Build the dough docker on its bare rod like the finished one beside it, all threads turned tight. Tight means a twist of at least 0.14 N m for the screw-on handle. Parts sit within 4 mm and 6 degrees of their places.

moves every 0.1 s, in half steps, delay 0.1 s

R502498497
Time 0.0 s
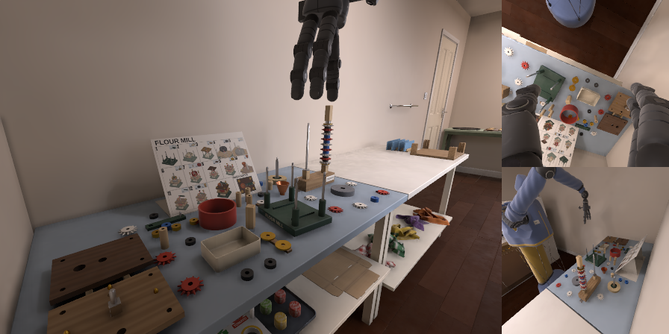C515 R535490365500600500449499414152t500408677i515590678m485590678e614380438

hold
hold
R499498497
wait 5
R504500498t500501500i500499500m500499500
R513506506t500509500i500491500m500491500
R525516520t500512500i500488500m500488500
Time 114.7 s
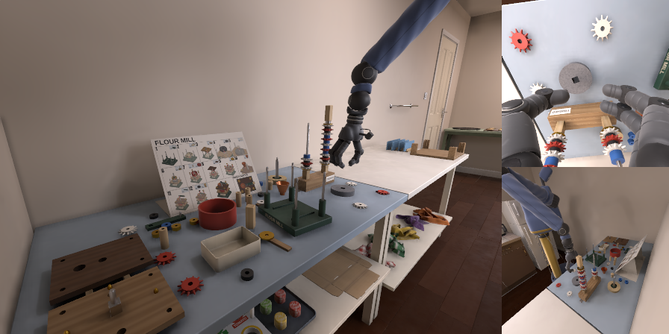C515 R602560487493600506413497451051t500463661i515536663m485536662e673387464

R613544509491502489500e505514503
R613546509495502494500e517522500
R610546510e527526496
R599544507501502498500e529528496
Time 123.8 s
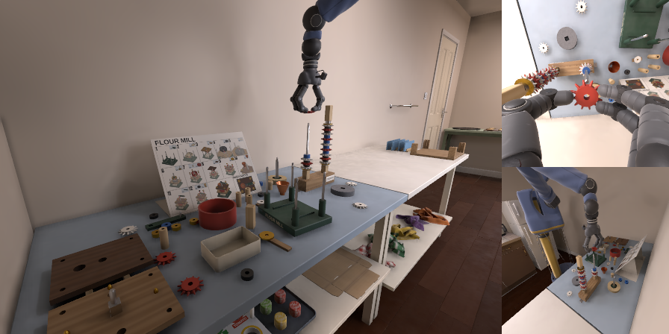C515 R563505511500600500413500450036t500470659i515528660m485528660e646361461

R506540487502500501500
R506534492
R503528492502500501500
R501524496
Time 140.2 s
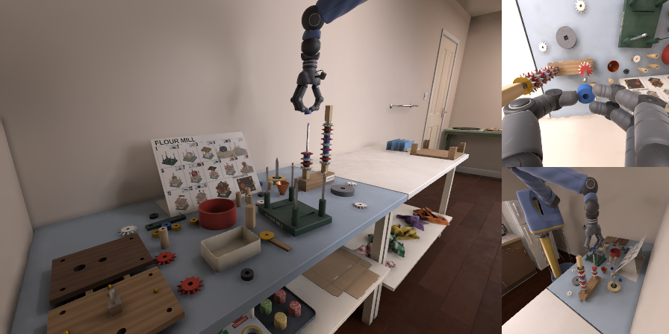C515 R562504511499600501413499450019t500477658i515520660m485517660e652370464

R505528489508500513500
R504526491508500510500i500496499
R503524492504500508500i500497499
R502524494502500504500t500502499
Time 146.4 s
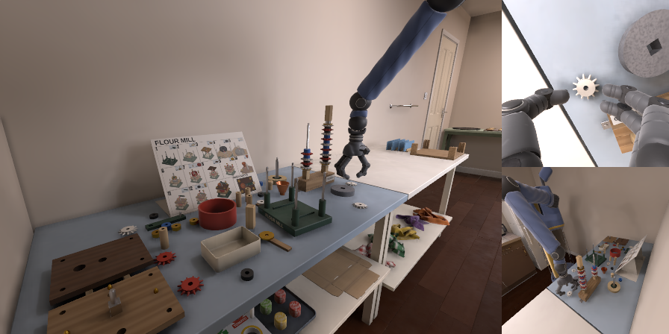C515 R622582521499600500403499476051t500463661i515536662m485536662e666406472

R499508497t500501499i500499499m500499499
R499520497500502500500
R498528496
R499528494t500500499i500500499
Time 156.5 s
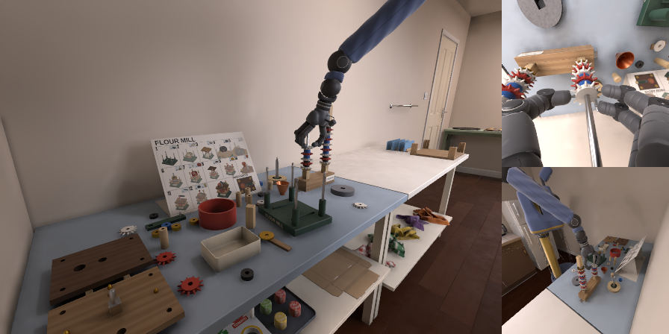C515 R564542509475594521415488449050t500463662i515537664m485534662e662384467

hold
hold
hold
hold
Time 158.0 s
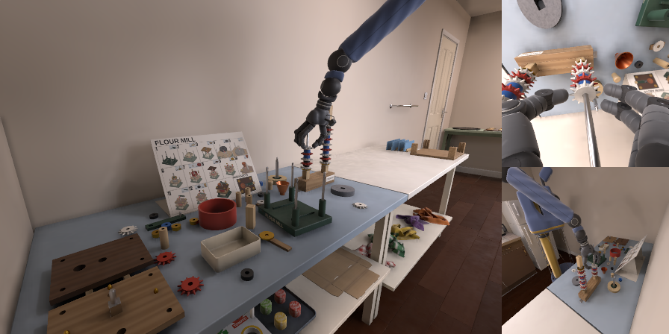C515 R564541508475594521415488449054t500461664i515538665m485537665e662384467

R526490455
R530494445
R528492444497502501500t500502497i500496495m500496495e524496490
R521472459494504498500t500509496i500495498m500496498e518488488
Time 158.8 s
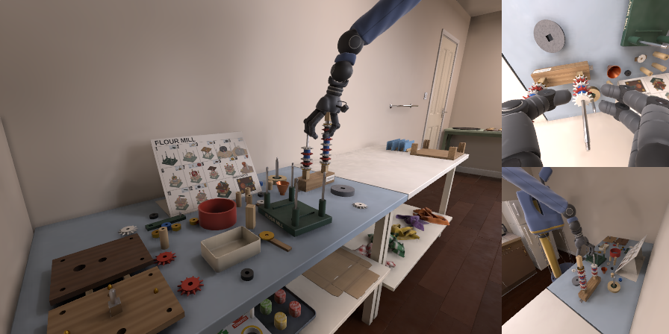C515 R571527495479596516412488454045t500465661i515533662m485533662e670374460

R460402545480516484500t500502498i500496499m500495499
R449420557481518485500t500503500i500495500m500496500
R442444567483518486500t500508499i500496499m500496499
R435476574486520488500t500503500i500498500m500499500
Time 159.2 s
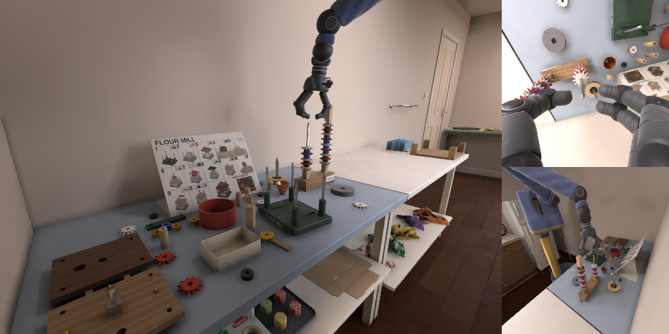C515 R561508508492600503406493468035t500470658i515528660m485528660e655367462

R429506580491522492500t500503499i500496499m500496499
R424536579496524495500t500498501i500500501m500500501
R423558573499528497500t500502499i500497499m500497499
R422576558500528500500t500499501i500501501m500502501
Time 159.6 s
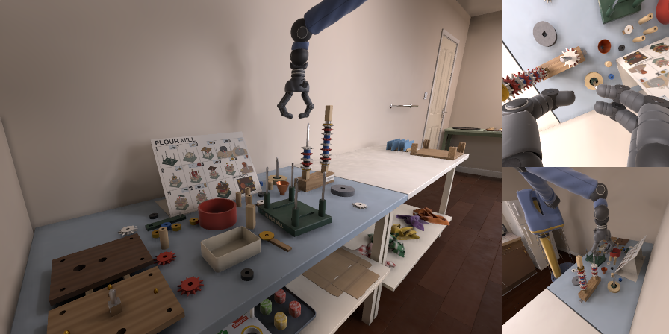C515 R546514524496600498401496486032t500472658i515526660m485526660e633378471

R422588539502528501500i500501500
R424598518503528499500
R427604501503528499500t500499500m500501500
R431608484503526499500
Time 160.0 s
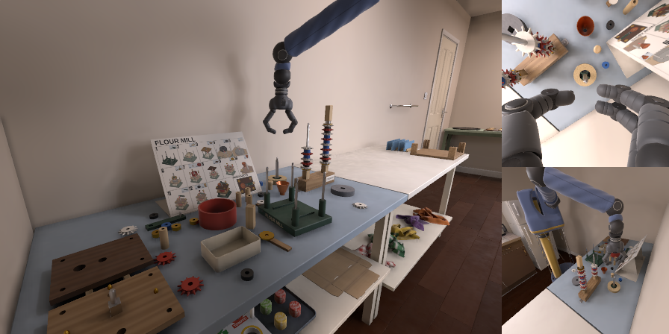C515 R531532530497600498400497504033t500472659i515527660m485527660e620392476

R435608475502524501500
R439608468502522501500
R443604470503520502500
R452598472502516501500
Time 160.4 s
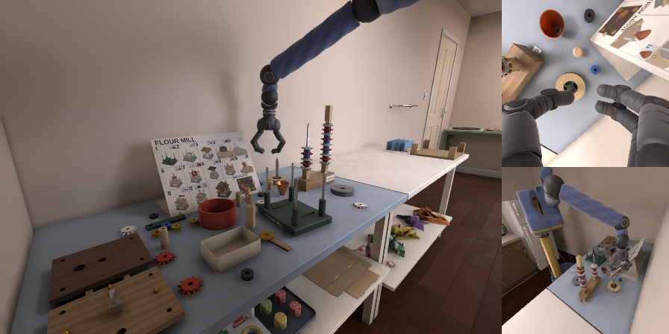C515 R517555525497600498402497521034t500471658i515527660m485528660e605410478

R460586477502512501500
R477574484502510501500
R491562492
R501544496
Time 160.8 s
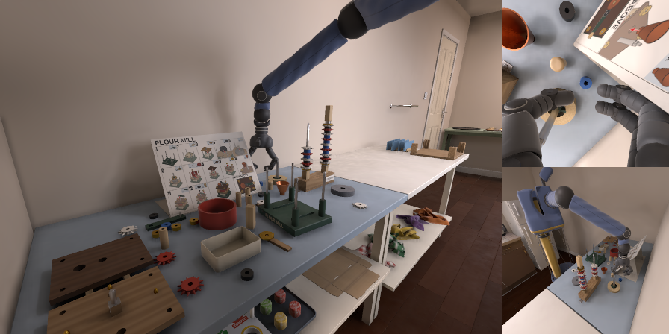C515 R510575521497600499405497530034t500471658i515527660m485528660e593425478

R501528498
R503516499
R501510498
hold
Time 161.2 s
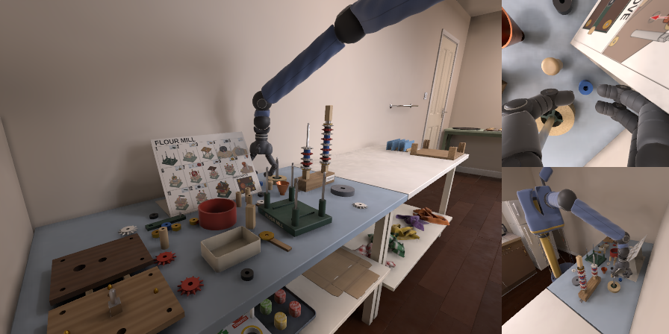C515 R509580521496600499404497529034t500471658i515527660m485528660e591427478

R502498497
R504496498
hold
hold
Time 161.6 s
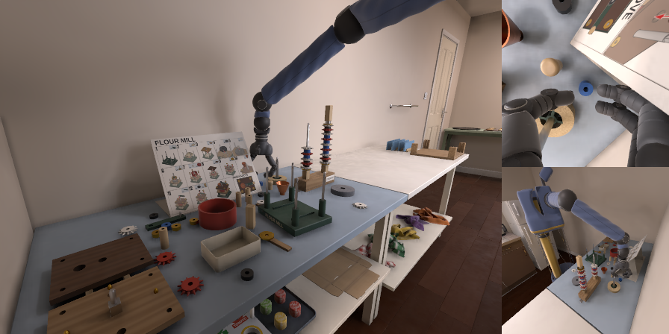C515 R509581521496600499404497529034t500471658i515527660m485528660e591427477

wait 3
R504496498
hold
hold
R503496499
hold
R501498498t500501500
R501508498t500503499i500498499m500498499
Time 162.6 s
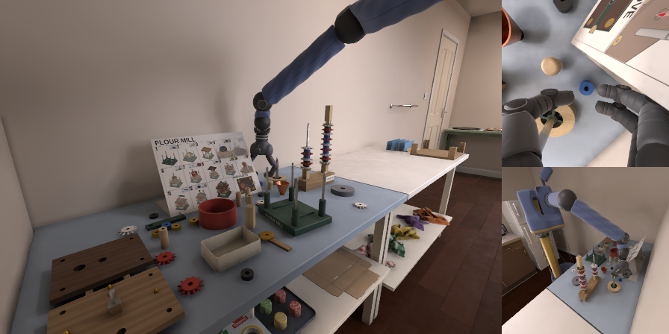C515 R510580521496600499404497529034t500471658i515527660m485528660e591427477

R501522498t500501500i500500501m500499500
R501532498t500502500i500499500m500499500
R501534498t500502500i500498500m500498500
R501530498t500499500i500499500m500499500
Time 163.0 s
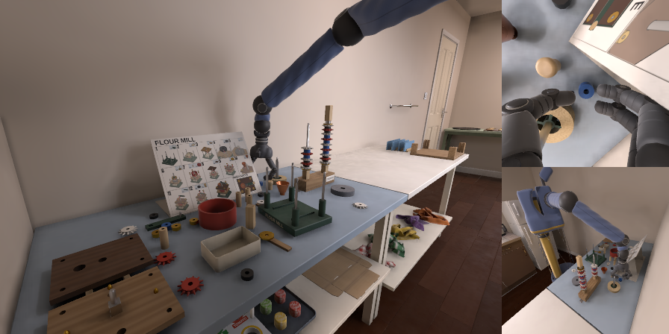C515 R509585521496600499404497529031t500473658i515527660m485527660e589430477

R501522498
R504512498
R504504498
hold
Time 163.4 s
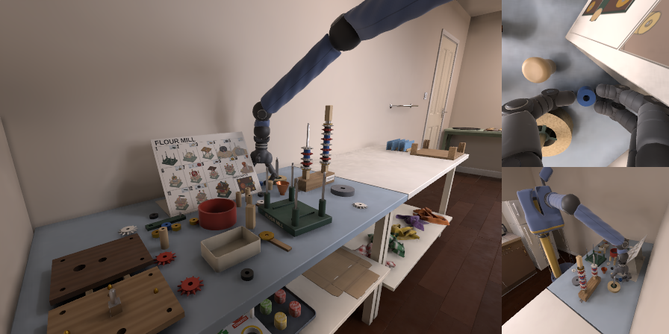C515 R509591521496600499404497529031t500472658i515526660m485526660e587433476

R501498498
Rt500504500i500496500m500496500
Rt500505500i500495500
Ri500495500m500496500
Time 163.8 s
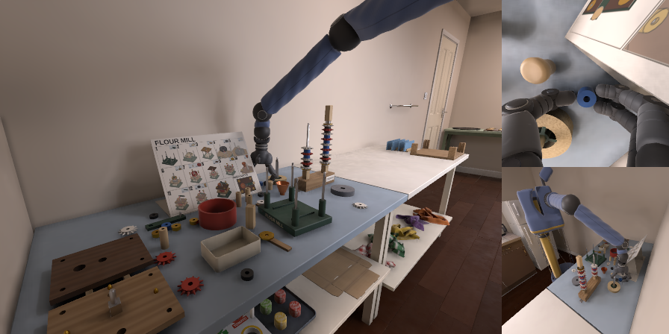C515 R509591521496600499404497529026t500475658i515523660m485523660e587434476

Rt500503500i500495500m500496500
Rt500503500i500496500m500496500
Rt500503500
Rt500500499i500499499m500500499
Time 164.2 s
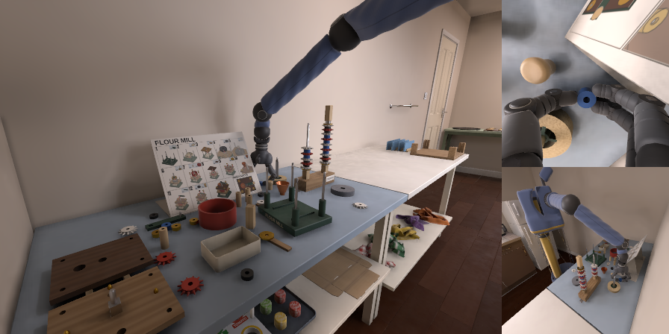C515 R509591521496600499404497529020t500477659i515519660m485520660e587434476

Rt500501499i500499499m500499499
hold
Rt500503499i500497499m500497500
hold
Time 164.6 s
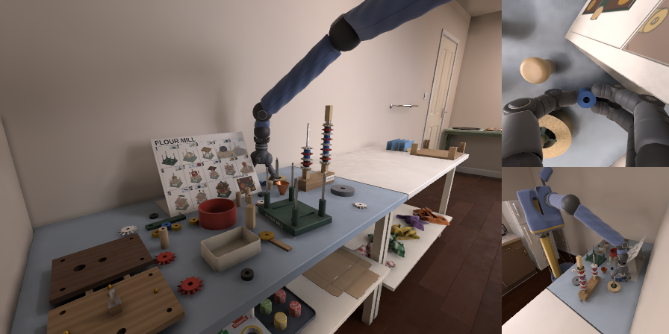C515 R509591521496600499404497529020t500477658i515519660m485520659e587434476

hold
R503494499m500497499
R503492499
R501490498
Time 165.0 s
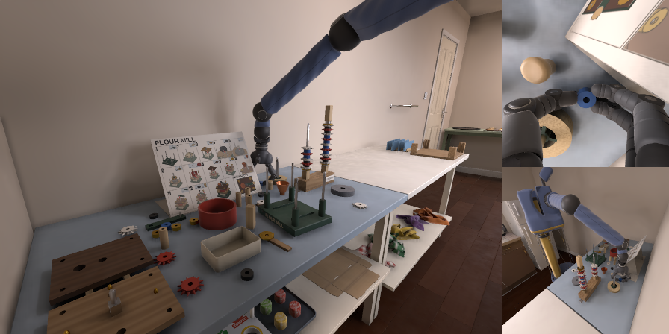C515 R509591521496600499404497529019t500478658i515518660m485519660e587434476

R502486497
R504470498
R506450499
R512434496
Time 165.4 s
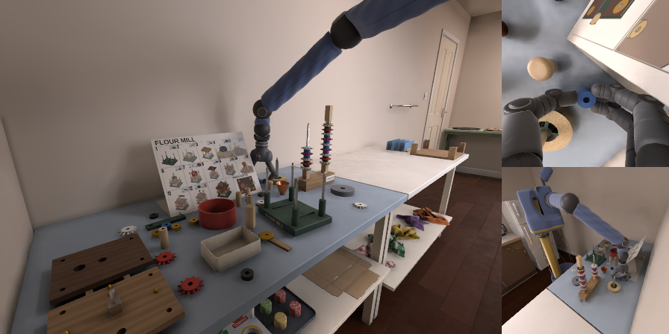C515 R510586521496600499404497529019t500478658i515518660m485519660e589430477

R519426496
R529416496
R537408496e547454506
R541396494498492499500
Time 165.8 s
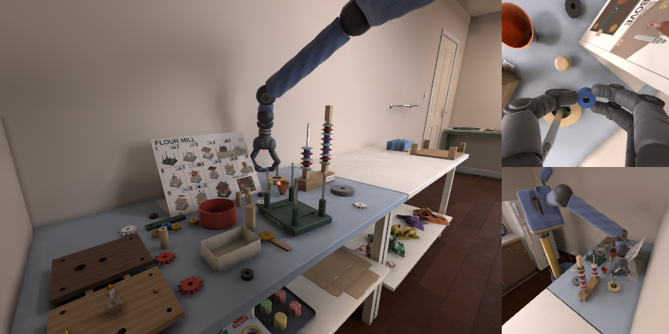C515 R514571521496600500404496529019t500478658i515518660m485519660e596421478

R547388491498484499500
R554384491499472497500
R562384491501464496500
R566386489501456496500
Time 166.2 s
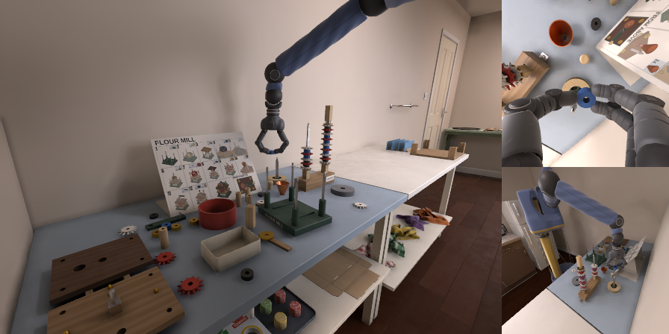C515 R524548519497600500401497515019t500478658i515518660m485519660e610405478

R568388489499452497500
R572392486499452497500
R573394485498452496500
R577400483498454496500e552426470
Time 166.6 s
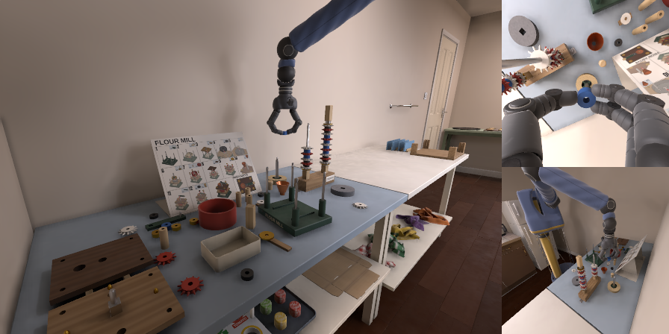C515 R541523517499600501403499477019t500478658i515518660m485519660e628380472

R578408481498458499500e557430466
R578428478498468499500
R572448476498476499500
R551468482498486499500
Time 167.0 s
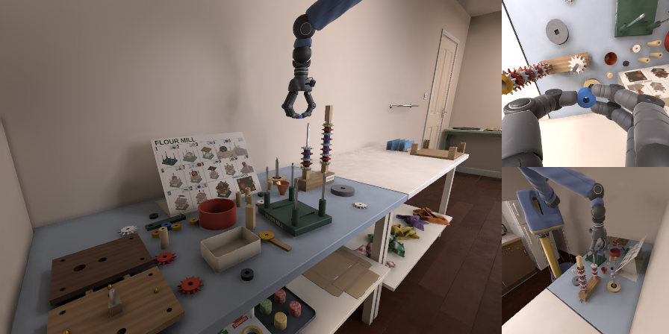C515 R557508512499600501411500454019t500478658i515518660m485519660e641365464

R535482488498492499500
R520492492
R512494493
hold
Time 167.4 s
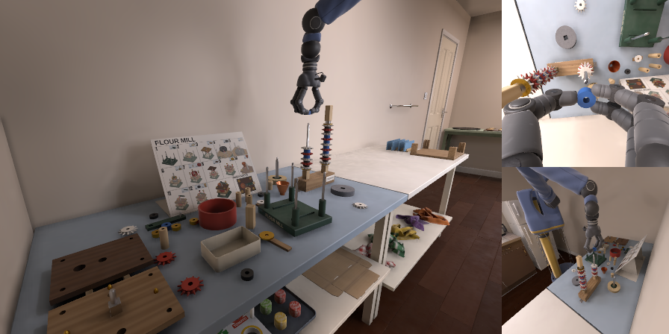C515 R562506511500600500413500450019t500478658i515518660m485519660e645363462

R503494495
hold
hold
hold
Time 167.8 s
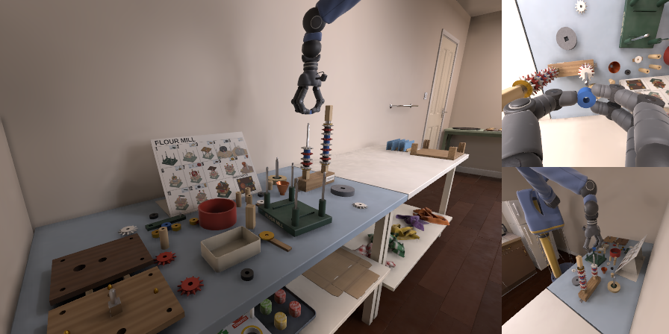C515 R563505511500600500413500451019t500478658i515518660m485519660e646362461

hold
hold
R499498497
hold
R499498497
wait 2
R502510494501500503500i500499500m500497498
R502524489
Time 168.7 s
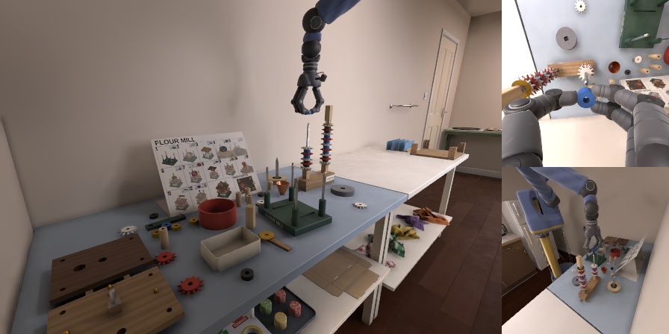C515 R562505511500600500413500451019t500478658i515518660m485519660e645362461

R505530489501500506500t500502499
R504530491t500501500i500499500m500498499
R503526492501500503500
R502524494
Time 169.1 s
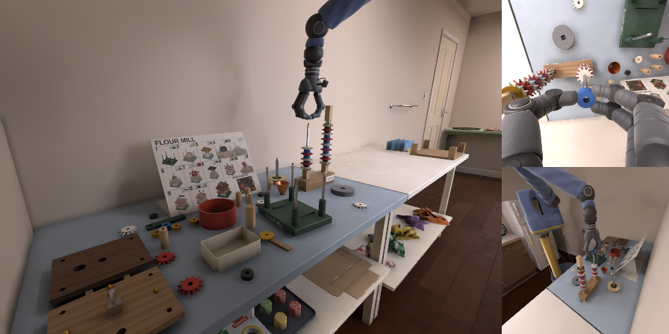C515 R563512509497600500413498451019t500477658i515519660m485519660e648365463

R501522496
R501522496
R499520497
R499516497
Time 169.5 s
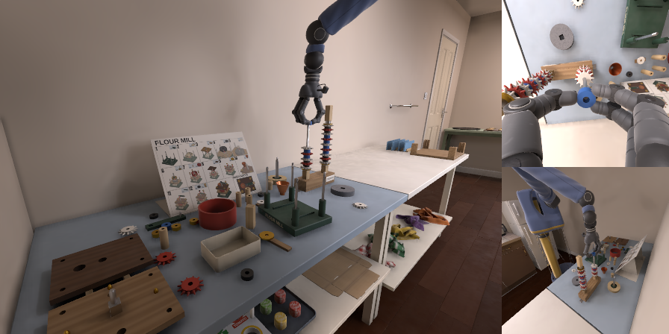C515 R563517509497600500413497451019t500477659i515519660m485519660e647368464

R499512497
R501508498501500503500
R502510497509500508500
R502514497514500515500
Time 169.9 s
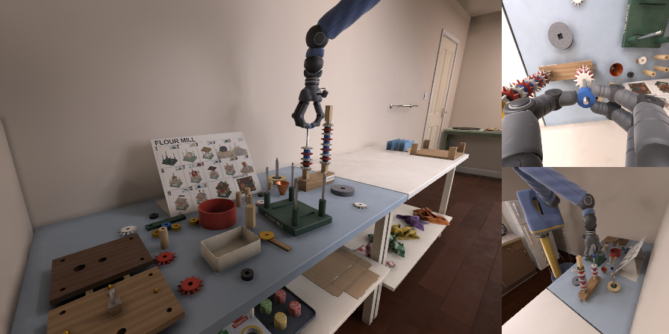C515 R563521509495600501413496451019t500477659i515519660m485519660e648370465

R502516497520500521500
R502518497523500523500
R502522494521500522500
R501528496518500520500
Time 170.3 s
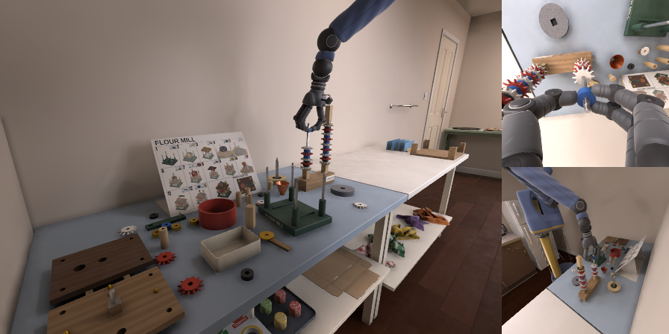C515 R563525509483598513414492450019t500477659i515519660m485519660e656371463

R499546497511500512500
R499558497e491548523
R497554498
R498540499
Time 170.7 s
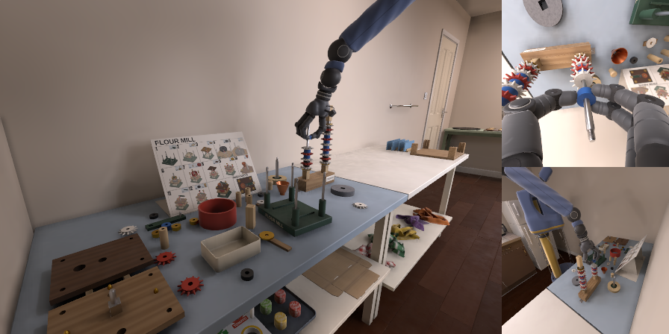C515 R563534509475594521415488449019t500477659i515519660m485519660e661377465

R502522497
R501510496
Rt500501500i500499500m500499500
Rt500499500i500501500m500501500
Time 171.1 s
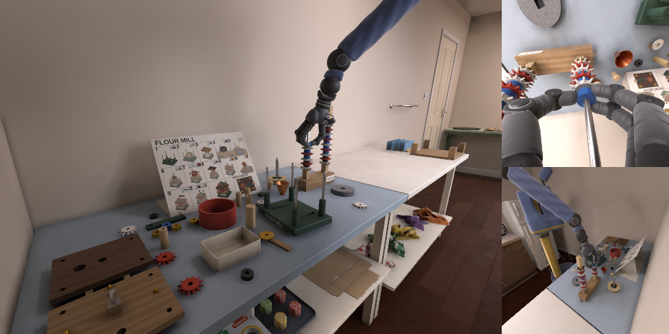C515 R563541509475594521415488449019t500477659i515519660m485519660e659381467

Rt500497500i500503500m500502500
R499498497t500496500i500504500m500504500
Rt500495500i500505500m500505500
Rt500492502i500508500m500507500
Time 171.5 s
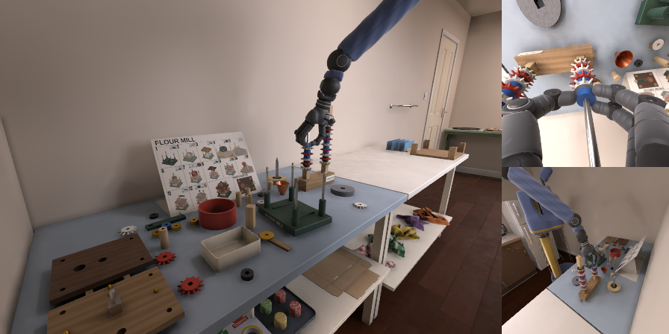C515 R563541509475594521415488449023t500475658i515521660m485521660e659381467

Rt500492502
hold
Rt500495501
Rt500500499
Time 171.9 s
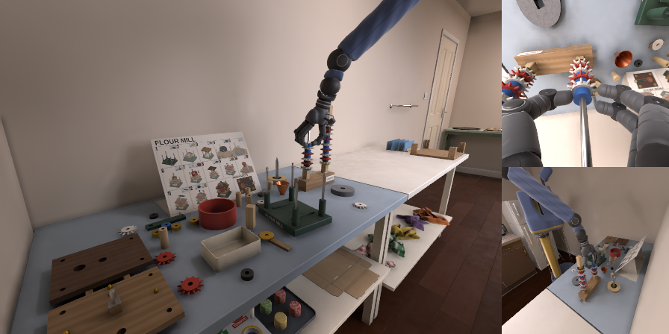C515 R563541509475594521415488449038t500468660i515528660m485528660e659381467

Rt500503499
Rt500504499
hold
hold
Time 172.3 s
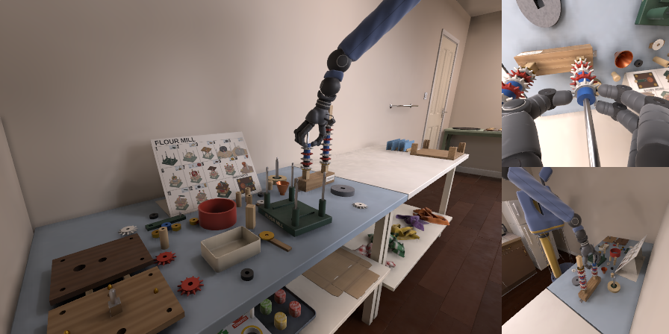C515 R563541509475594521415488449037t500469659i515529660m485528660e659381467

hold
R503486492
R510476482
R519480465
R528490449t500496500i500504500m500505500
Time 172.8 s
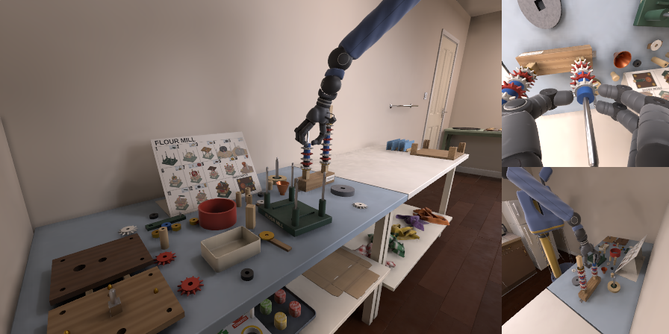C515 R564539508474594521415488449036t500470659i515529660m485528660e661379466

R530494438498498499500t500493502i500507502m500508502
R525496432498496496500i500507502m500507502e512494493
R503500422497490491500t500496502
R476502411493484485500
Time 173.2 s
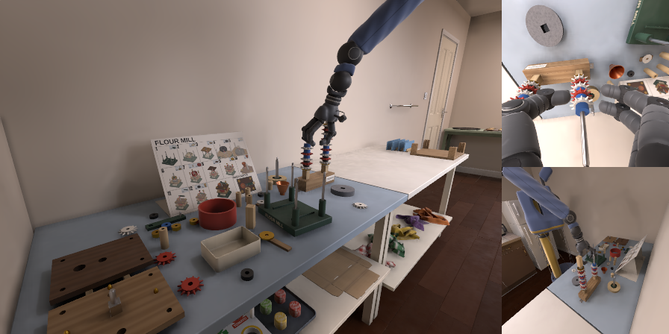C515 R570537493476595520416489447049t500464660i515535662m485535662e664375463

R449504402489476478500
R431504395486470474500
R420506390485466473500e382536541
R417506387484462474500e382554541
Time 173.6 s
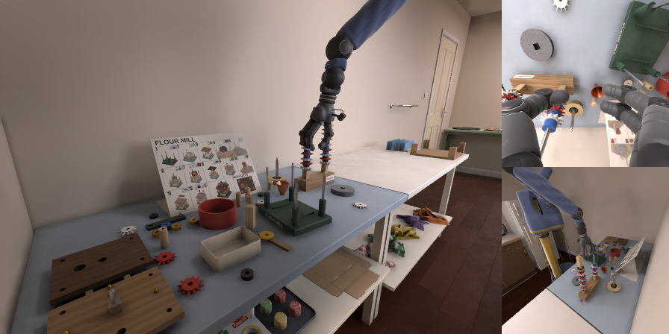C515 R561538475486598511424496435051t500463661i515536662m485536662e650375467

R414506388487458479500
R416508389492456487500
R417510387496456495500
R419512389498454499500
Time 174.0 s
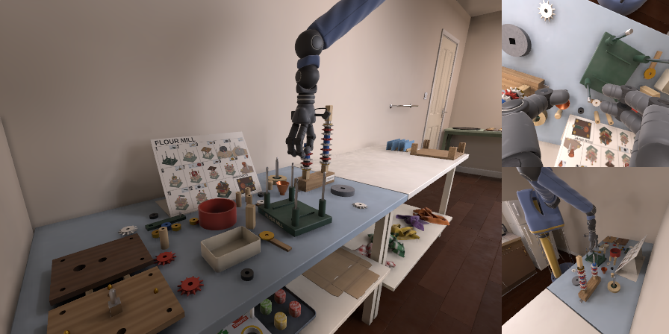C515 R544540452499600501446500416051t500463661i515536662m485536662e627387474

R419514391500452500500
R419516391500452500500
R419518391500452500500
R421522393500452500500
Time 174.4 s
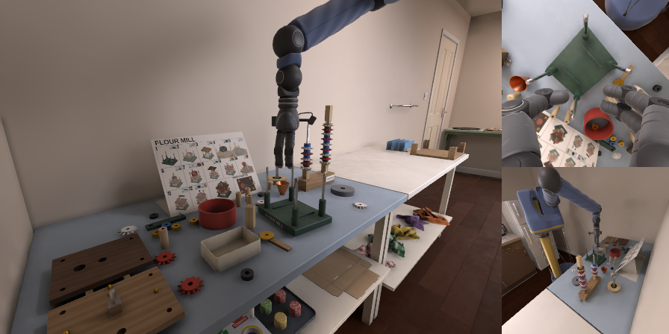C515 R527544429500600500478500402051t500463661i515536662m485536662e606404478

R423526394500452500500
R423528396500452500500
R424528399500454500500
R424530402501456503500e399612460
